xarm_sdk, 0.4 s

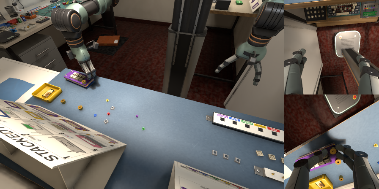R 373 -357 54, 0 0 -100, 45 89 0, 21, tips 0 -19 145, 12 18 147, -12 18 147. L 173 263 62, -1 -1 -100, -13 -99 1, 126, tips 0 75 145, 12 -74 147, -12 -74 147. Base. Camera 749 74 471, -61 -27 -75, -37 93 -3
right.set_servo_cartesian([373.5, -357.2, 53.6, 179.8, 0.1, 153.5])
right.set_gripper_position(139)
right.move_thumb(0.0, -19.4, 145.2)
right.move_index(11.5, 18.3, 146.7)
right.move_middle(-11.5, 18.3, 146.6)
left.set_servo_cartesian([172.8, 262.8, 62.2, 179.6, 0.4, -7.5])
left.set_gripper_position(850)
left.move_thumb(0.0, 75.1, 145.4)
left.move_index(11.5, -74.1, 146.5)
left.move_middle(-11.5, -74.1, 146.5)
base.move(0.0, 0.0, 0.0)

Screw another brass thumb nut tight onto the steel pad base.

right.set_servo_cartesian([376.3, -356.8, 54.0, 180.0, 0.2, 207.0])
right.set_gripper_position(135)
right.move_thumb(0.0, -19.5, 145.2)
right.move_index(11.5, 18.5, 146.8)
right.move_middle(-11.5, 18.3, 146.7)
left.set_servo_cartesian([172.8, 262.8, 62.3, 179.5, 0.4, -7.5])
base.move(0.0, 0.1, 0.0)
